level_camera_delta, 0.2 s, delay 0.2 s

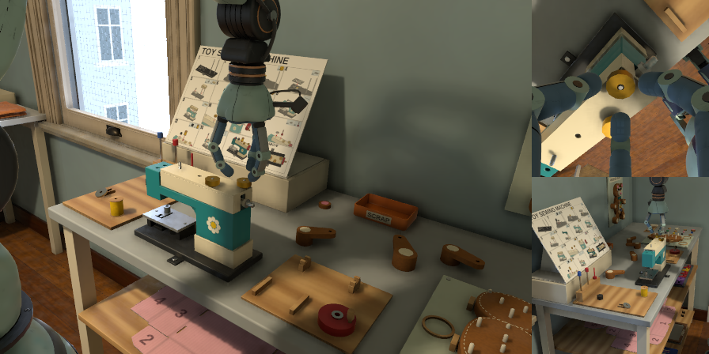R -26 252 671, 0 100 1, -40 0 -92, 35, tips 0 -26 146, 22 12 146, -22 13 146. Base. Camera 435, 2 37 93, 100 -5 0

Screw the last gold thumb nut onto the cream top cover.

R500513500500500500499t500501500i500500500m500500500 B500500500
